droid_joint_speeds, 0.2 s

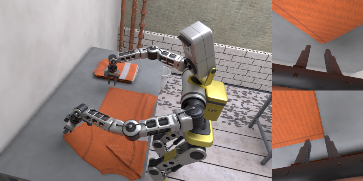R joints 90 27 -107 52 -79 76 -66, 589 -240 855, 1 1 -100, 100 1 1, 35. L joints 72 23 -67 42 58 -61 19, 703 260 854, 49 0 -87, 0 100 0, 36. Torso joints 378. Base. Camera 252 906 1778, 10 -77 -63, -97 -20 10

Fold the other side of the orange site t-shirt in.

[0.00, 0.00, 0.00, 0.01, 0.00, 0.00, 0.00, 0.68, -0.01, 0.01, 0.00, 0.02, 0.00, 0.00, 0.01, 0.67, 0.000, 0.000, 0.000, 0.00]
